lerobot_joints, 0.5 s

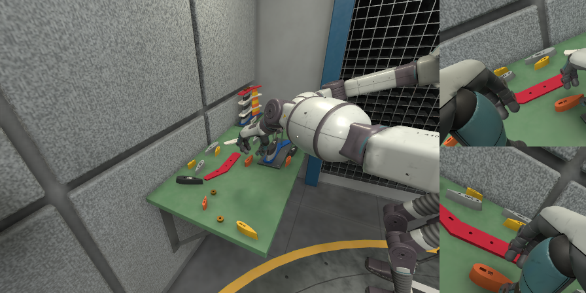R joints 94 15 -86 90 22 -73 86, 818 157 876, 21 11 -97, 98 -3 20, 35, tips 21 30 154, 33 86 155, 9 86 154. L joints 106 71 -86 110 67 -49 50, 737 332 989, 2 -24 -97, -100 1 -2, 45, tips 21 -25 153, 33 -91 154, 9 -90 154. Torso joints 456. Base. Camera 462 1007 1422, 48 -73 -49, -85 -51 -8
{"right_j1.pos": 94.3, "right_j2.pos": 15.0, "right_j3.pos": -85.9, "right_j4.pos": 89.9, "right_j5.pos": 22.0, "right_j6.pos": -73.2, "right_j7.pos": 85.9, "right_grip.pos": 29, "right_thumb_x.pos": 21.4, "right_thumb_y.pos": 30.4, "right_thumb_z.pos": 153.5, "right_index_x.pos": 33.4, "right_index_y.pos": 85.7, "right_index_z.pos": 154.5, "right_middle_x.pos": 8.6, "right_middle_y.pos": 85.6, "right_middle_z.pos": 154.3, "left_j1.pos": 106.1, "left_j2.pos": 71.4, "left_j3.pos": -86.3, "left_j4.pos": 110.1, "left_j5.pos": 67.4, "left_j6.pos": -49.3, "left_j7.pos": 50.0, "left_grip.pos": 38, "left_thumb_x.pos": 21.1, "left_thumb_y.pos": -25.0, "left_thumb_z.pos": 153.0, "left_index_x.pos": 33.1, "left_index_y.pos": -90.7, "left_index_z.pos": 154.4, "left_middle_x.pos": 8.7, "left_middle_y.pos": -90.5, "left_middle_z.pos": 154.2, "t1.pos": 456.1, "forward.pos": 0.0, "left.pos": 0.0, "turn_left.pos": 0.0}

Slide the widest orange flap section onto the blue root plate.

{"right_j1.pos": 93.9, "right_j2.pos": 13.3, "right_j3.pos": -85.9, "right_j4.pos": 87.0, "right_j5.pos": 21.5, "right_j6.pos": -72.0, "right_j7.pos": 85.6, "right_grip.pos": 29, "right_thumb_x.pos": 21.3, "right_thumb_y.pos": 30.5, "right_thumb_z.pos": 153.5, "right_index_x.pos": 34.0, "right_index_y.pos": 85.5, "right_index_z.pos": 155.1, "right_middle_x.pos": 8.6, "right_middle_y.pos": 85.8, "right_middle_z.pos": 154.4, "left_j1.pos": 106.1, "left_j2.pos": 71.5, "left_j3.pos": -86.3, "left_j4.pos": 110.1, "left_j5.pos": 67.5, "left_j6.pos": -49.3, "left_j7.pos": 50.0, "left_grip.pos": 38, "left_thumb_x.pos": 21.0, "left_thumb_y.pos": -25.1, "left_thumb_z.pos": 153.0, "left_index_x.pos": 33.2, "left_index_y.pos": -90.7, "left_index_z.pos": 154.5, "left_middle_x.pos": 8.7, "left_middle_y.pos": -90.4, "left_middle_z.pos": 154.2, "t1.pos": 456.2, "forward.pos": 0.1, "left.pos": -0.1, "turn_left.pos": 0.0}
